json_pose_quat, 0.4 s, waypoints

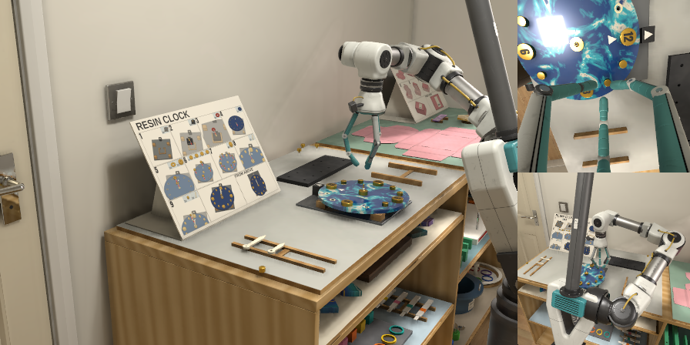R 462 32 938, 4 1 -100, 83 -55 3, 25, tips 0 -19 200, 16 10 200, -16 9 200. Base. Camera -315 1467 1418, 60 -74 -30, -78 -63 0
{"arm": {"position": [0.462, 0.032, 0.938], "rotation": [0.005, 0.881, 0.473, 0.020], "gripper": 0.025, "thumb": [0.000, -0.019, 0.200], "index": [0.016, 0.010, 0.200], "middle": [-0.016, 0.009, 0.200]}, "base": [0.000, 0.000, 0.000]}

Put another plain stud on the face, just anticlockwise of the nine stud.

{"arm": {"position": [0.591, -0.085, 0.938], "rotation": [0.019, 0.880, 0.473, 0.040], "thumb": [0.000, -0.020, 0.200], "index": [0.015, 0.009, 0.199], "middle": [-0.015, 0.009, 0.199]}}
